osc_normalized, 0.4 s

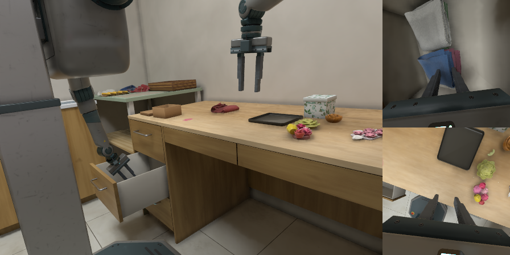R 527 -180 893, 1 8 -100, 17 -98 -8, 50. L 366 570 364, 49 -2 -87, -87 4 -49, 36. Base. Camera -164 -670 962, 62 75 -23, 75 -65 -9

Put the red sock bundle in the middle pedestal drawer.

[0.000, 0.000, 0.000, 0.000, 0.000, 0.000, 0.21, -0.023, 0.003, 0.001, -0.004, 0.060, 0.001, 0.44, 0.000, 0.000, 0.000]
